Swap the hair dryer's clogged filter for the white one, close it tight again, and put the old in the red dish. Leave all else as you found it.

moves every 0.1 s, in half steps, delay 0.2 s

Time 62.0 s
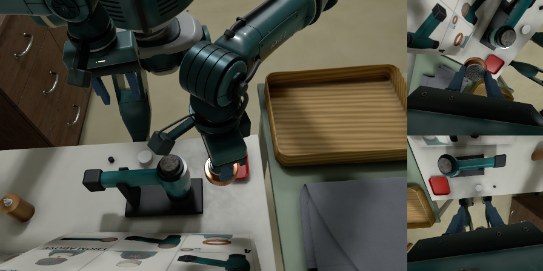C556 R453613346500600501401500484046e378560359 L499620313500600500470500595043e538578375

R554542435 L571490473
R549538439 L548494483
R538528453 L524496491
R525518466
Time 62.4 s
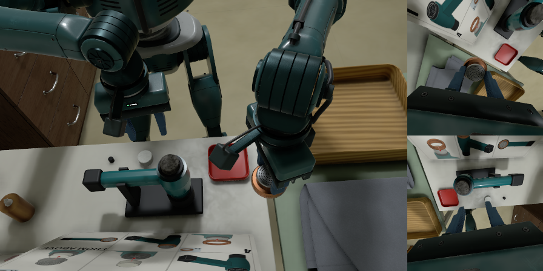C556 R464622331500600501401500484046e393567353 L518617305499600500470500595043e539579375

R513508482
hold
R500500500
hold
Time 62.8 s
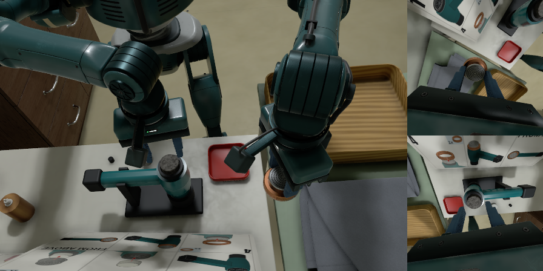C556 R470626323500600501401500484046e401572352 L521617304500600500470500595043e538579375

hold
R502512501e502496501
R502524504e503502499
R504534505
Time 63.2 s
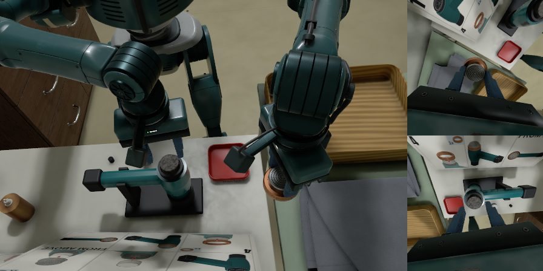C556 R470627323500600500401500484046e401571352 L521617304500600500470500595043e538579375

R503538502
R502536501
R499530502
R497516501
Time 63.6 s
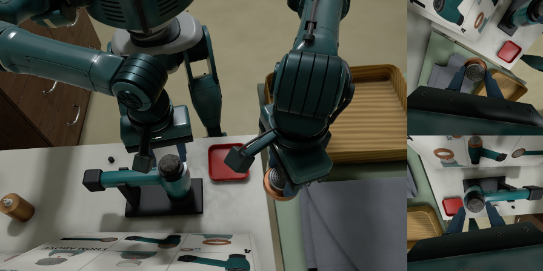C556 R471633324500600500401500484046e401573352 L521617304500600500470500595043e538579375

hold
hold
R500500500499500502472
hold
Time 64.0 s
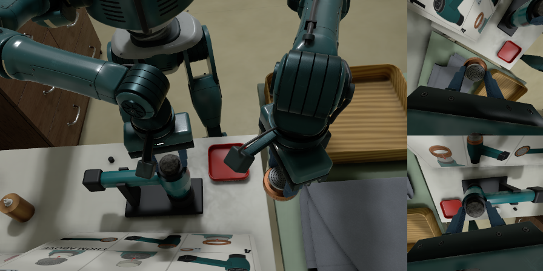C556 R471637324500600500401500484046e401575351 L521617304500600500470500595043e538579375

hold
hold
hold
hold
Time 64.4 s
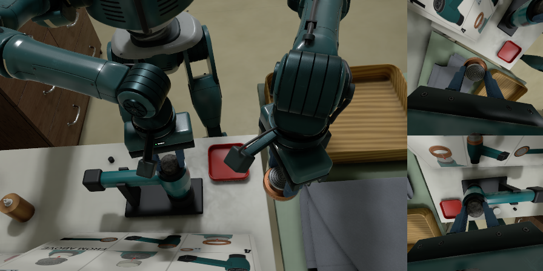C556 R471637324499600500401499484032e401575351 L521617304500600500470500595043e538579375

hold
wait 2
R501502498500500500490
hold
hold
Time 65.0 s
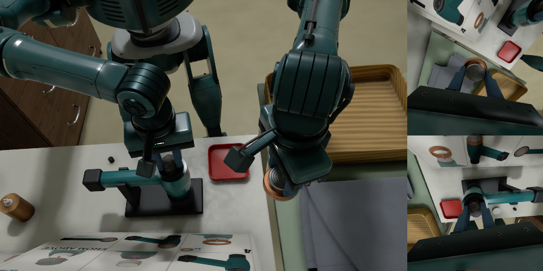C556 R471637324499600500401499484025e401575351 L521617304500600500470500595043e538579375

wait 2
R500502500
hold
R500502500
hold
R500494500
R500476500
R509458505
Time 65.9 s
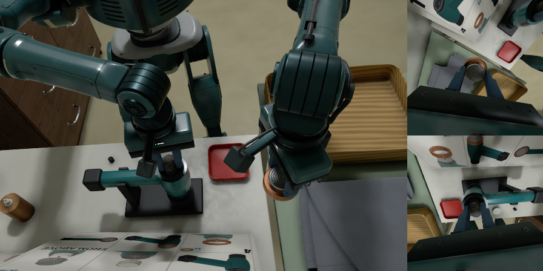C556 R471636324499600500401499484024e401575351 L521617304500600500470500595043e538579375

R519450514 L500500500
R540454530
R564464544
R577488554
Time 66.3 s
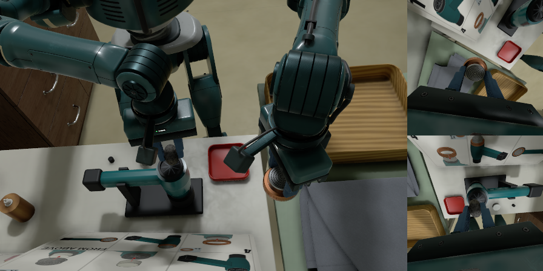C556 R475627327500600500401500484024e405571353 L520617304500600500470500595043e538579375

R580514556
R568544549e557514514
R551574536
R535594524
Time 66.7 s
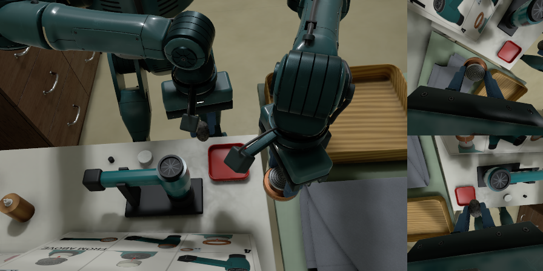C556 R491629338499600500401499484024e419572357 L521617304500600500470500595043e538579375

R523602516
R518600513
R514598511
R511584509
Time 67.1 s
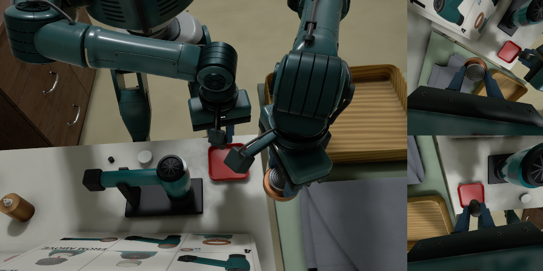C556 R497650343499600500401499484024e425582356 L521617304500600500470500595043e538579375

R507562507
R505536503
hold
hold
